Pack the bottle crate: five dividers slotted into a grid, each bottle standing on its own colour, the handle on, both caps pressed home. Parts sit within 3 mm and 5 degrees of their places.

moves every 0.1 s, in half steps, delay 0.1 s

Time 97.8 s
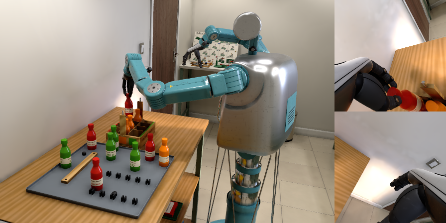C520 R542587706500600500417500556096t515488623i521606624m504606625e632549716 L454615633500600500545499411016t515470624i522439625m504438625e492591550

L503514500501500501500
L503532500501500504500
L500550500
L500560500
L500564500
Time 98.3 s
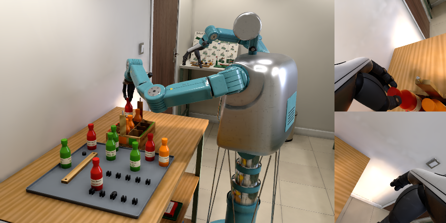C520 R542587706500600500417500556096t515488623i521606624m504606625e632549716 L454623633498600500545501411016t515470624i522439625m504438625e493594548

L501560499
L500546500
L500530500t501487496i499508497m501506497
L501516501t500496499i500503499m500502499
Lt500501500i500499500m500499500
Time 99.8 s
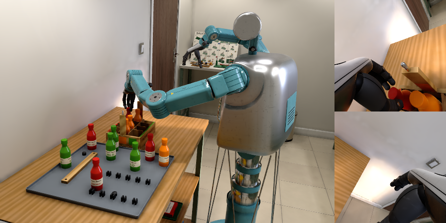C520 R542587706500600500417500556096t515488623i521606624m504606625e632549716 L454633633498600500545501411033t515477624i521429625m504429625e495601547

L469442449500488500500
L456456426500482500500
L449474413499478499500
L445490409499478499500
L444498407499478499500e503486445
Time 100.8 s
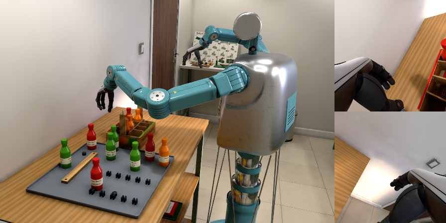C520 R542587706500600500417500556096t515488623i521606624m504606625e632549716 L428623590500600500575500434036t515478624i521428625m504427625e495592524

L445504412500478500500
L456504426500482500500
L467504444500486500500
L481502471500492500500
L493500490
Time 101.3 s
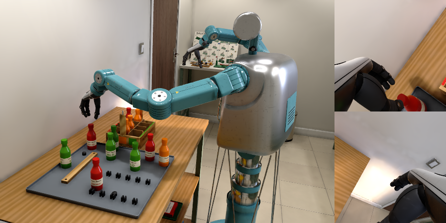C520 R542587706500600500417500556096t515488623i521606624m504606625e632549716 L418624573500600500583500445036t515478624i521428625m504427625e496591520

hold
hold
L500522500
L500546500497500500500t500497500i500501500m500503500
L501556501t500495500i500504500m500505500
L500548503
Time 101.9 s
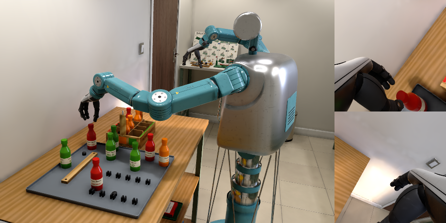C520 R542587706500600500417500556096t515488623i521606624m504606625e632549716 L417629572500600500584500445035t515478624i521428625m504428625e496592520

L500530500t500496500i500504500m500505500
L500512500t500496500i500504500m500505500
Lm500505500
Lt500496500i500504500m500505500
Lt500499500i500504500m500505500
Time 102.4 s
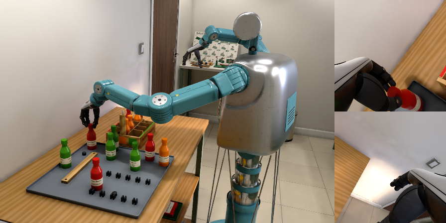C520 R542587706500600500417500556096t515488623i521606624m504606625e632549716 L417636572500600499584499445021t515471624i521434625m504436625e497595520

Lt500501500m501500500
Lt500496499i500501500m500502499
Lt501488497i500504499m500503498
Lt502481494i500508497m500506497
Lt502482494i500510496m501507497
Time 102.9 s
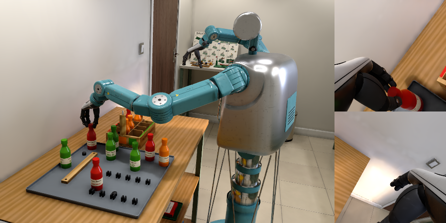C520 R542587706500600500417500556096t515488623i521606624m504606625e632549716 L417636572500600499584499445019t515471624i521436625m504437625e497595520

L500496500t501483495
L500474500i499510497
L501448504
L512428519
L524418538e491470503
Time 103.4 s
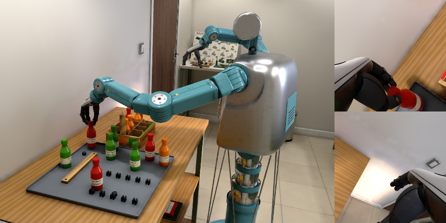C520 R542587706500600500417500556096t515488623i521606624m504606625e632549716 L417631573500600499584499445017t516469624i521437625m504437625e496593520

L542430560
L554452578
L561470588
L560480591
L562486593
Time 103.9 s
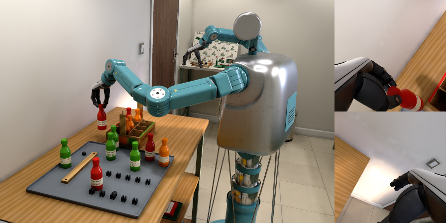C520 R542587706500600500417500556096t515488623i521606624m504606625e632549716 L429615589500600499584500445017t516469624i521437625m504437625e494589524

L562490593
L563494591
L561496588
L550506574
L536512554e499504534
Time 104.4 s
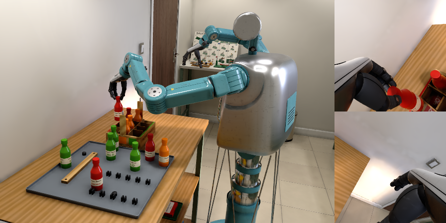C520 R542587706500600500417500556096t515488623i521606624m504606625e631549716 L446613615500600499584500445017t516469624i521437625m504437625e492592540

L520510528
hold
L500500500
hold
L500500500
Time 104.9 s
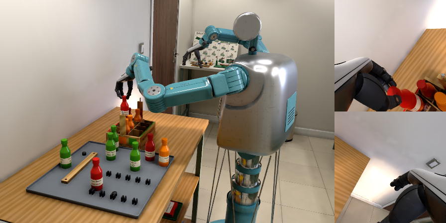C520 R542587706500600500417500556096t515488623i521606624m504606625e632549716 L450615621500600499584500445017t516469624i521437625m504437625e492592542

hold
L500508500
L501524499497500500500
L503540500
L501554501
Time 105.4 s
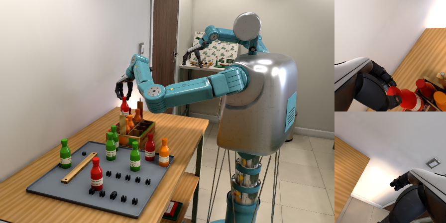C520 R542587706500600500417500556096t515488623i521606624m504606625e632549716 L450617620500600498584499445017t516469624i521437625m504437625e492593542

L500560500
L500564500
L500554500
L500538500
L500522500t500491498i500505499m500504499
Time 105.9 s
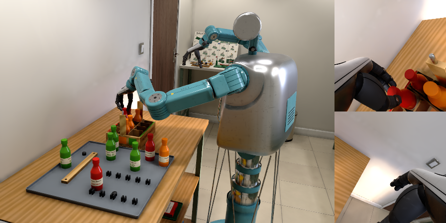C520 R542587706500600500417500556096t515488623i521606624m504606625e632549716 L450633621500600498584499445017t516469624i521437625m504437625e494600541

L500512500t500499500i500501500m500501500
L500504500t500501500i500499500m500499500
Lt500501500i500498500m500498500
Lt500501500i500497500m500497500
Lt500502500i500497500m500497500
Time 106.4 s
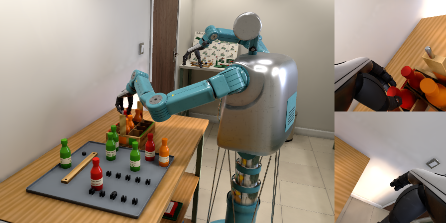C520 R542587706500600500417500556096t515488623i521606624m504606625e632549716 L450635621500600498584499445021t516471624i521435625m504436625e495601540

Lt500506500i500495500m500494500
hold
hold
hold
L500482500
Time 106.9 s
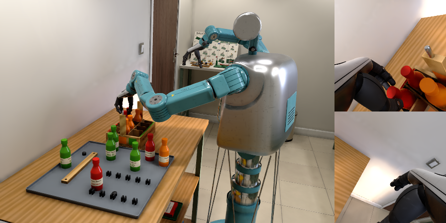C520 R542587706500600500417500556096t515488623i521606624m504606625e632549716 L450636621500600498584499445032t515477624i521430625m504430625e495601540

L500460497t500502500i500498500m500498500
L499436490500504500500
L497422476500510500500
L493422452500518500500e492458456
L493436430500526500500
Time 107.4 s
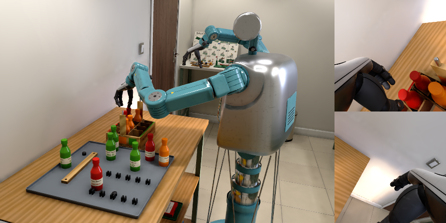C520 R542587706500600500417500556096t515488623i521606624m504606625e632549716 L450622617500600498581499441036t515479624i521428625m504427626e493594536

L490456416501532499500
L490474411501536499500
L489488409501536499500
L489498409501536499500
L489506409501534499500
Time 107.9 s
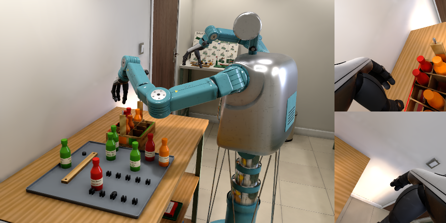C520 R542587706500600500417500556096t515488623i521606624m504606625e632549716 L447613597499600499562500422036t515479624i521428625m504427626e496590519

L488510410499534499500
L489522412499534499500
L490536419501532499500
L492546442501524499500
L495546469500514500500
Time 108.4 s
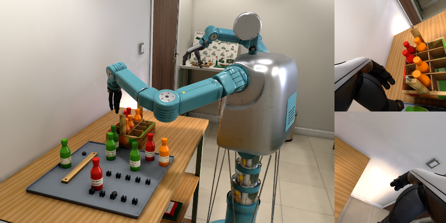C520 R542587706500600500417500556096t515488623i521606624m504606625e632549716 L445618574500600500535500406036t515479624i521428625m504427626e502588505

L499532487
hold
hold
hold
L500522503
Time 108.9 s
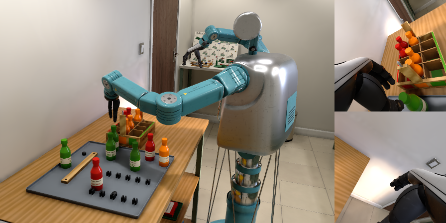C520 R542587706500600500417500556096t515488623i521606624m504606625e632549716 L444624569500600500529500404036t515479624i521428625m504427626e504589503

L499546501499500499500t500497500i500502500m500503500
L500556500t500494500i500504500m500505500
L501548499i500504500m500505500
L501530499t500495500i500504500m500506500
Lt500496500i500504500m500506500
